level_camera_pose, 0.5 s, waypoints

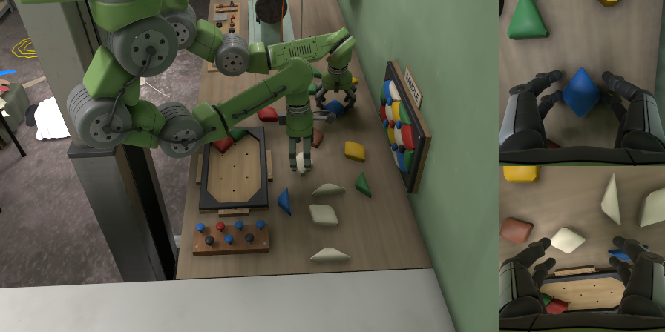R 91 834 948, 8 100 5, -16 6 -99, 92, tips 18 -54 147, 18 54 146, -18 53 147, -18 -53 147. L 224 901 1265, 4 97 24, 99 0 -14, 59, tips 18 38 147, 18 -38 147, -18 -40 147, -18 39 147. Base. Camera 1704, -4 68 73, 100 6 0
R523708487508600505484506401092t500500500i500500500m500500500r500500500 L556725566504597524599500486059t500500500i500500500m500500500r500500500 B500500500

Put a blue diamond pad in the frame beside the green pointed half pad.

R523709487508600505484506401092m500501500r500499500 L556723566504597524599500486060t500501500m500502500r500499501
